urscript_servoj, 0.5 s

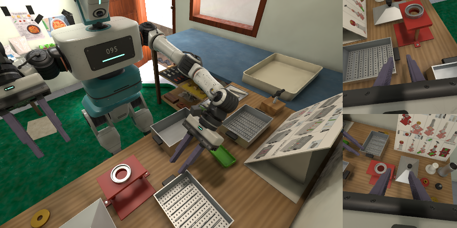R joints 62 72 -22 131 -100 97 42, 449 -315 271, 66 7 -74, 10 -99 0, 52. L joints 76 4 -55 38 -86 82 -68, 608 -49 86, -7 -67 -74, -99 10 1, 38. Torso joints 267. Base. Camera 837 -248 600, -58 45 -68, 64 77 -3
servoj([1.0887, 1.2630, -0.3841, 2.2870, -1.7457, 1.7008, 0.7408]) # right
rq_move(152) # right
servoj([1.3213, 0.0687, -0.9614, 0.6692, -1.5072, 1.4370, -1.1885]) # left
rq_move(179) # left
set_torso([0.267])
set_base([0.000, 0.000, 0.0000])

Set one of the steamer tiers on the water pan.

servoj([1.0896, 1.2620, -0.3844, 2.2870, -1.7457, 1.7013, 0.7410]) # right
servoj([1.3178, -0.0874, -0.9908, 0.4743, -1.5360, 1.3138, -1.2221]) # left
set_base([0.000, 0.000, 0.0001])
